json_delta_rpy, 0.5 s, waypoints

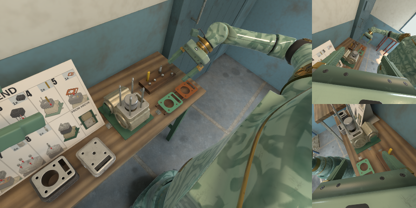R 426 -270 952, 19 73 -66, 95 -30 -6, 104. L 401 242 1216, 13 -94 -30, -96 -20 20, 110. Base. Camera 177 209 1457, 30 -47 -83, -69 -71 15

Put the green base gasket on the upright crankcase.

{"right": {"position": {"x": -37.5, "y": 8.2, "z": -128.9}, "rotation": {"roll": 4.5, "pitch": -4.9, "yaw": 15.3}}, "left": {"position": {"x": 14.0, "y": 51.7, "z": -176.1}, "rotation": {"roll": 9.9, "pitch": -4.4, "yaw": -6.4}}, "base": {"forward": -0.1, "left": 0.1, "turn_left": 0.0}}
